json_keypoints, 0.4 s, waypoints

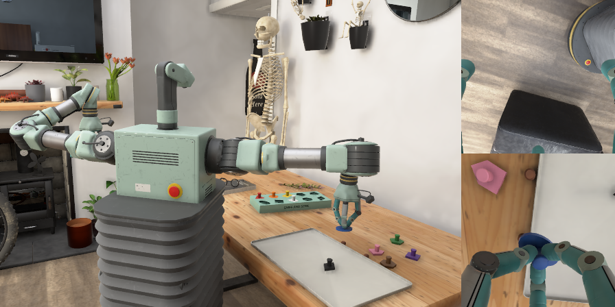R 260 -570 101, 0 0 -100, -34 94 0, 8, tips 0 -9 145, 11 7 146, -11 6 145. L 277 458 287, 0 0 -100, 0 -100 0, 142, tips 0 82 147, 71 -41 147, -71 -41 147. Base. Camera -1037 -480 609, 95 25 -21, 25 -97 2
{"right": {"points": [260.6, -570.1, 221.3, 265.2, -583.4, 101.3, 255.7, -557.5, 101.3], "thumb": [0.0, -9.4, 145.1], "index": [11.0, 6.6, 145.5], "middle": [-11.5, 6.3, 145.4]}, "left": {"points": [277.0, 457.7, 407.0, 276.7, 376.9, 286.9, 276.7, 539.0, 287.1], "thumb": [0.0, 82.0, 146.6], "index": [71.1, -41.0, 146.5], "middle": [-71.1, -41.0, 146.5]}, "base": [0.0, 0.0, 0.000]}

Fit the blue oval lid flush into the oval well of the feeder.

{"right": {"points": [369.1, -447.8, 221.4, 371.7, -470.6, 101.3, 366.4, -423.7, 101.5], "thumb": [0.0, 15.9, 127.3], "index": [-21.3, -12.1, 116.4], "middle": [21.0, -12.2, 116.3]}, "left": {"points": [276.7, 457.8, 407.1, 276.6, 376.9, 287.0, 276.6, 539.0, 287.1]}, "base": [-0.1, 0.0, 0.000]}
